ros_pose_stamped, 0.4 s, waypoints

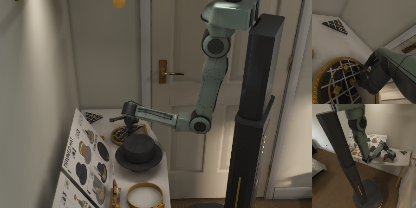R 515 -37 19, -5 -15 -99, 49 -86 11, 0, tips 23 41 128, 25 67 131, 8 54 76, -13 51 68. Base. Camera -351 1535 1307, 35 -77 -53, -91 -42 0
pose: {position: {x: 0.5155, y: -0.0372, z: 0.0190}, orientation: {x: 0.964, y: 0.254, z: -0.043, w: 0.066}}
gripper: {position: 0.0001}
thumb: {thumb_x: 0.0230, thumb_y: 0.0412, thumb_z: 0.1284}
index: {index_x: 0.0246, index_y: 0.0671, index_z: 0.1310}
middle: {middle_x: 0.0082, middle_y: 0.0537, middle_z: 0.0759}
ring: {ring_x: -0.0134, ring_y: 0.0513, ring_z: 0.0675}
base: {forward: 0.0000, left: 0.0000, turn_left: 0.000}

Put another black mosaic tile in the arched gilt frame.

pose: {position: {x: 0.5158, y: -0.0374, z: 0.0200}, orientation: {x: 0.964, y: 0.254, z: -0.043, w: 0.066}}
gripper: {position: 0.0032}
thumb: {thumb_x: 0.0230, thumb_y: 0.0387, thumb_z: 0.1284}
index: {index_x: 0.0245, index_y: 0.0691, index_z: 0.1311}
middle: {middle_x: 0.0082, middle_y: 0.0534, middle_z: 0.0762}
ring: {ring_x: -0.0134, ring_y: 0.0507, ring_z: 0.0678}
base: {forward: 0.0003, left: 0.0000, turn_left: 0.001}
